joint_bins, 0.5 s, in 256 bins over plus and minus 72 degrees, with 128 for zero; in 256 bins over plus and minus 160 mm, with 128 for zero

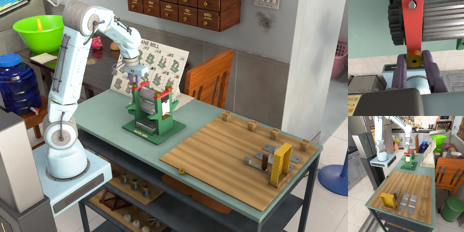R joints 31 16 43 117 -30 60 -4, 458 32 215, 0 0 -100, 11 -99 0, 25. Torso joints 543. Base. Camera -562 -1096 955, 64 57 -52, 65 -76 -3

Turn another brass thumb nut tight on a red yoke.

109 127 104 125 135 128 223 0 128 128 128 128
